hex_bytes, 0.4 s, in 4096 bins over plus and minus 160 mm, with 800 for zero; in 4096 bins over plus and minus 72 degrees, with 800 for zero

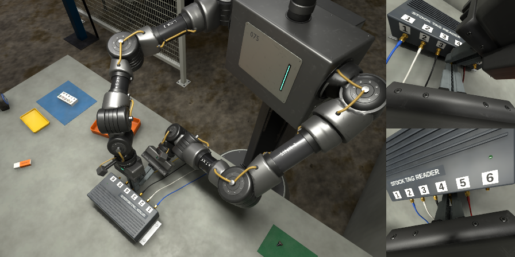R -206 888 389, 7 95 -30, -75 25 61, 8. L -186 888 410, -64 48 -60, -76 -26 60, 2. Base. Camera 1786, 0 81 59, 100 0 0

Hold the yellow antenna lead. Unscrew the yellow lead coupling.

80C7DA7FF4D2802762FFF800800800800800800FF68008007FF
